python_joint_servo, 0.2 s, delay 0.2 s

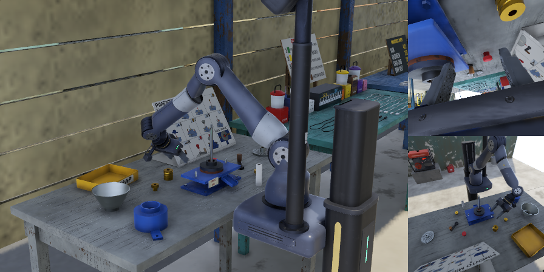R joints -15 52 76 -48 69 -55, 574 -26 113, 7 -70 -71, 100 9 1, 63. Torso joints 520. Base. Camera -799 1441 817, 62 -73 -29, -77 -64 -1
arm.servo_j([-0.257, 0.909, 1.327, -0.840, 1.211, -0.969])
arm.gripper.move(0.063)
torso.move(0.520)
base.move(0.000, 0.000, 0.000)

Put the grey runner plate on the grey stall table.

arm.servo_j([-0.235, 0.705, 1.631, -0.878, 1.139, -0.900])
